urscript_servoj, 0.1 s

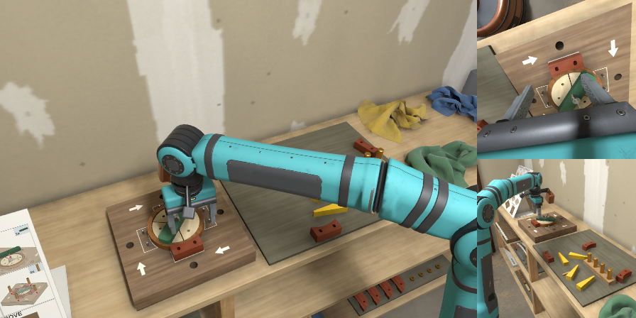R joints -62 6 89 0 84 48, 373 585 995, 0 1 -100, -24 97 1, 85. Camera -212 537 1710, 74 -8 -67, -11 -99 -1
servoj([-1.0790, 0.1080, 1.5536, 0.0032, 1.4726, 0.8411])
rq_move(59)

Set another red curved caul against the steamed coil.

servoj([-0.9815, 0.0752, 1.5886, -0.0057, 1.4725, 0.9878])
